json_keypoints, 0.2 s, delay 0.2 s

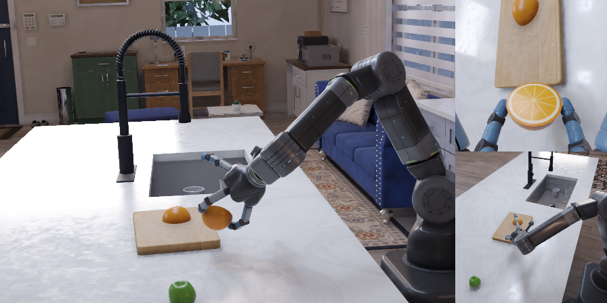R 552 28 116, 49 -65 -58, -34 47 -82, 150, tips 0 -116 126, 115 0 128, 8 54 148, -51 0 148. Camera 648 1621 576, -7 -98 -21, -100 8 -4
{"arm": {"points": [492.5, 105.8, 185.6, 580.4, -12.2, 185.4, 523.2, 68.1, 46.8], "thumb": [0.0, -115.7, 126.1], "index": [114.7, 0.0, 128.2], "middle": [7.7, 54.4, 147.8], "ring": [-51.2, 0.3, 148.2]}}

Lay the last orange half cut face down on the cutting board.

{"arm": {"points": [528.8, 70.8, 196.2, 598.3, -50.7, 163.0, 559.8, 60.5, 56.0], "thumb": [0.0, -116.5, 125.2], "index": [114.9, 0.0, 127.8], "middle": [-0.1, 43.2, 147.3], "ring": [-37.5, 8.3, 146.3]}}
